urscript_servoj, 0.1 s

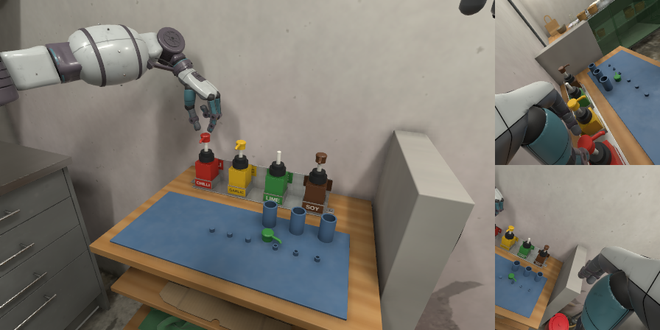R joints 131 70 -52 122 -88 108 -130, 520 -330 509, 0 0 -100, 100 0 0, 119, tips 21 -14 152, 30 130 154, 6 130 155. L joints 117 33 -83 53 120 -79 -65, 907 209 211, 0 -2 -100, -12 99 -2, 12, tips 22 -35 153, 23 -79 155, 9 -55 93. Torso joints 450. Camera 255 -270 472, 80 40 -44, 46 -89 2
servoj([2.2788, 1.2143, -0.9096, 2.1267, -1.5334, 1.8871, -2.2676]) # right
rq_move(0) # right
set_thumb([0.021, -0.014, 0.152]) # right
set_index([0.030, 0.130, 0.154]) # right
set_middle([0.006, 0.130, 0.155]) # right
servoj([2.0424, 0.5815, -1.4446, 0.9300, 2.0929, -1.3851, -1.1286]) # left
rq_move(230) # left
set_thumb([0.022, -0.035, 0.153]) # left
set_index([0.023, -0.079, 0.155]) # left
set_middle([0.009, -0.055, 0.093]) # left
set_torso([0.450])

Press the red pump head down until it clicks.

servoj([2.0399, 0.5828, -1.4439, 0.9303, 2.0920, -1.3842, -1.1305]) # left
rq_move(240) # left
set_thumb([0.021, -0.039, 0.153]) # left
set_index([0.023, -0.075, 0.155]) # left
set_middle([0.009, -0.054, 0.093]) # left
